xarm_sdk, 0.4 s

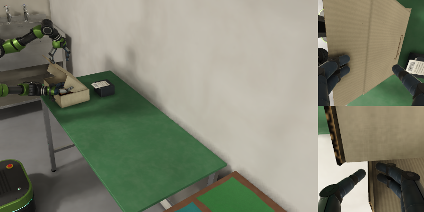R 575 -151 138, 100 4 -4, -5 100 -2, 19, tips 0 -19 146, 12 17 147, -12 17 147. L 572 -24 281, -5 0 -100, 100 6 -5, 80, tips 0 49 145, 12 -48 147, -12 -48 147. Base. Camera -20 -1814 1071, 54 66 -52, 80 -59 9
right.set_servo_cartesian([575.3, -150.5, 138.5, -154.6, 87.3, -152.0])
right.set_gripper_position(127)
right.move_thumb(0.0, -18.8, 145.8)
right.move_index(11.5, 16.8, 146.7)
right.move_middle(-11.5, 17.4, 146.5)
left.set_servo_cartesian([571.6, -24.3, 280.9, -177.3, -0.1, 93.2])
left.set_gripper_position(538)
left.move_thumb(0.0, 49.3, 145.3)
left.move_index(11.5, -47.6, 146.6)
left.move_middle(-11.5, -47.6, 146.7)
base.move(0.0, 0.0, 0.0)

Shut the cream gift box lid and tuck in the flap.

right.set_servo_cartesian([584.3, -149.7, 130.8, -171.3, 85.7, -168.3])
right.move_thumb(0.0, -18.7, 145.8)
right.move_index(11.5, 17.2, 146.9)
right.move_middle(-11.5, 17.5, 146.5)
left.set_servo_cartesian([570.2, -24.2, 278.4, -177.4, -0.1, 93.1])
left.move_thumb(0.0, 49.4, 145.2)
left.move_index(11.5, -47.4, 146.6)
left.move_middle(-11.5, -46.8, 147.1)
base.move(-0.1, 0.2, 0.0)
